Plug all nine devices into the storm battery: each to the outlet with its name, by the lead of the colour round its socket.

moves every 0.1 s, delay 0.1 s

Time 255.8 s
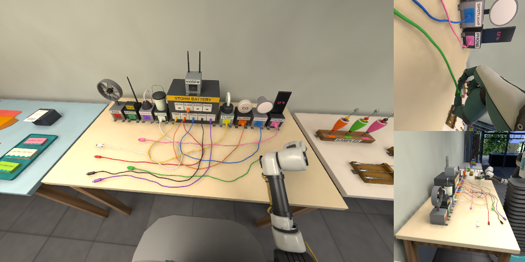C547 R612634329573568494508500600005t517532606i525560609m506545563r490543556l478542551e565634239

R480492529500478501500t504521488i498480486
R478491525500478501500
R475489522501479500500
R473489519501479500500
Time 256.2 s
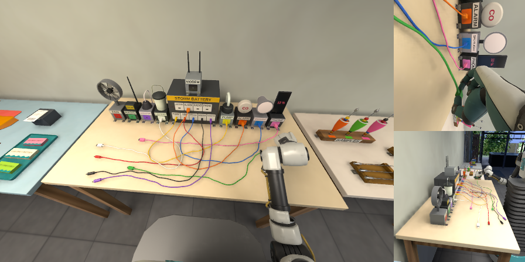C548 R605632341572568514480501598005t518532607i518560609m506545563r490543556l478542551e564634243

R472488516500478500500t503519489i504481488
R472487515500478500500t502516491i503484490m500500499
R473488514500478500500t502518490i504482489
R472488513500479501500t501520488i504481487
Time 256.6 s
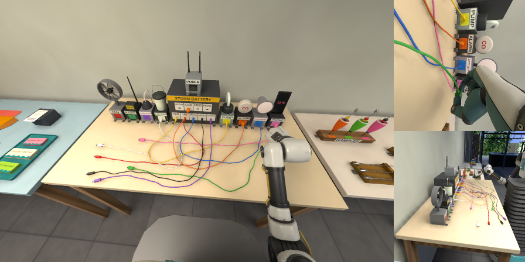C548 R594628349565568534453501588005t519532607i518560609m506545562r490543556l478542551e563634246

R472488513500479501500t501521487i504480486
R472487514500479501500
R472488515500479500500i504480486
R472488515500479500500
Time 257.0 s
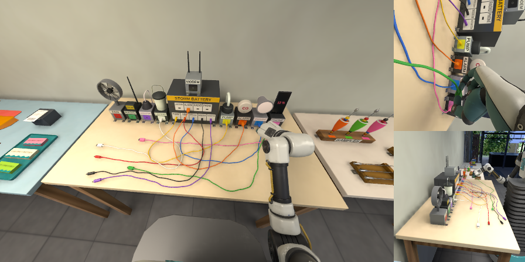C548 R583624355552568551430500571005t519532607i519560609m506545562r490543556l478542551e564632250

R471488515500479500500
R470487516500478501500
R469486517500478501500
R468485518500478500500
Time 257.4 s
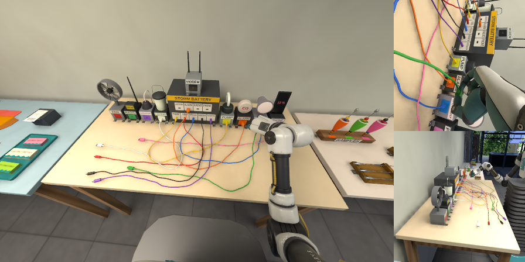C548 R572619362536568564413500549005t519532607i518560609m506545562r490543556l478542551e564630257

R465485520500479500500
R461484522500479500500
R459483523500480501500
R460482522500482501500
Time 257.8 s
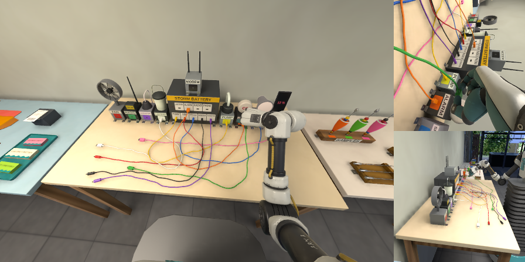C548 R558614370517568571403501523005t519532607i518560609m506545562r490543556l478542551e560625269

R468485517500487501500
R482491509500493500500t501519489i504481488
Rt501517490i504483489
Rt500513493i503487492r500501499
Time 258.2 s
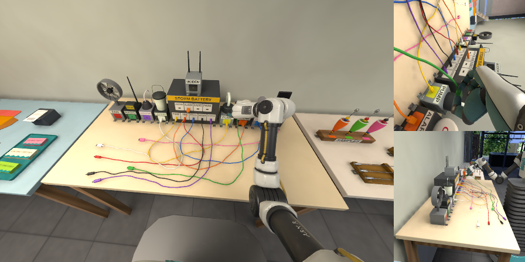C548 R547610376506568573400500508005t519532607i518560609m506545562r490543556l478542551e554620279

R500499498t500510495i502490494
hold
hold
hold
